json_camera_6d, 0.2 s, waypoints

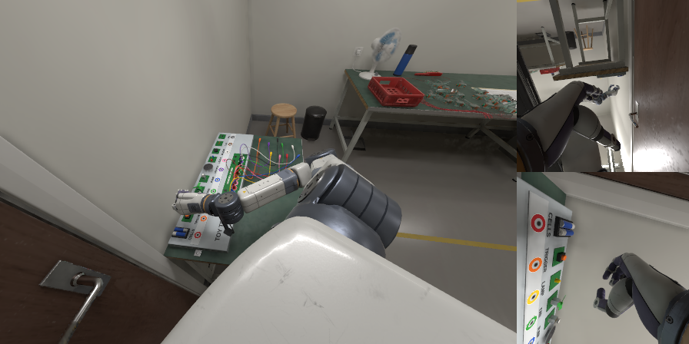R -258 90 629, -43 -30 85, -89 31 -35, 10, tips 18 29 106, 18 65 108, 6 43 74, -10 41 66, -22 39 60. L -194 672 332, -45 -88 -16, -29 31 -91, 96, tips 15 12 123, 21 -106 124, 4 -106 125, -13 -107 122, -28 -104 102. Base. Head -55 48. Camera 1430, 0 -66 -75
{"right": {"position": [-0.258, 0.090, 0.629], "rotation": [0.159, 0.904, 0.397, -0.887, 0.307, -0.345], "gripper": 0.010, "thumb": [0.018, 0.029, 0.106], "index": [0.018, 0.065, 0.108], "middle": [0.006, 0.043, 0.074], "ring": [-0.010, 0.041, 0.066], "little": [-0.022, 0.039, 0.060]}, "left": {"position": [-0.194, 0.672, 0.332], "rotation": [-0.846, 0.360, 0.394, -0.292, 0.308, -0.906], "gripper": 0.096, "thumb": [0.015, 0.012, 0.123], "index": [0.021, -0.106, 0.124], "middle": [0.004, -0.106, 0.125], "ring": [-0.013, -0.107, 0.122], "little": [-0.028, -0.104, 0.102]}, "base": [0.000, 0.000, 0.000], "head": [-0.961, 0.844]}

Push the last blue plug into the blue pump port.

{"right": {"position": [-0.257, 0.084, 0.637], "rotation": [0.164, 0.903, 0.398, -0.880, 0.316, -0.354], "gripper": 0.010, "thumb": [0.018, 0.029, 0.106], "index": [0.018, 0.066, 0.108], "middle": [0.006, 0.043, 0.074], "ring": [-0.010, 0.041, 0.066], "little": [-0.021, 0.039, 0.060]}, "left": {"position": [-0.193, 0.672, 0.332], "rotation": [-0.846, 0.360, 0.394, -0.292, 0.308, -0.906], "gripper": 0.096, "thumb": [0.015, 0.012, 0.123], "index": [0.021, -0.106, 0.124], "middle": [0.004, -0.106, 0.125], "ring": [-0.013, -0.107, 0.122], "little": [-0.028, -0.104, 0.102]}, "base": [-0.001, 0.000, 0.000], "head": [-0.958, 0.843]}
